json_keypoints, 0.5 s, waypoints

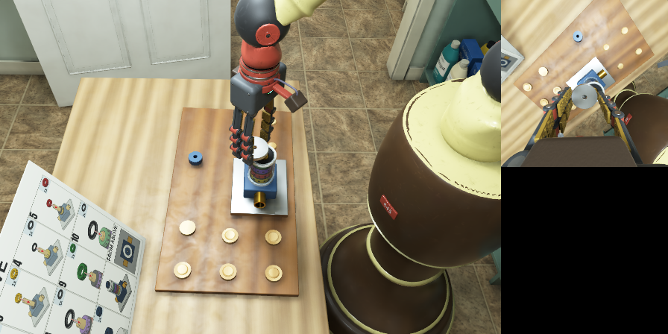R 512 -125 190, 0 0 -100, -91 -43 -1, 54. Camera 777 374 864, -28 -53 -80, -91 42 4
{"arm": {"points": [511.2, -125.8, 310.2, 545.3, -109.5, 190.4, 478.0, -141.1, 190.0]}}

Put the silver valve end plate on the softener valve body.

{"arm": {"points": [491.0, -128.9, 308.6, 519.9, -114.7, 188.4, 460.7, -142.5, 188.7]}}
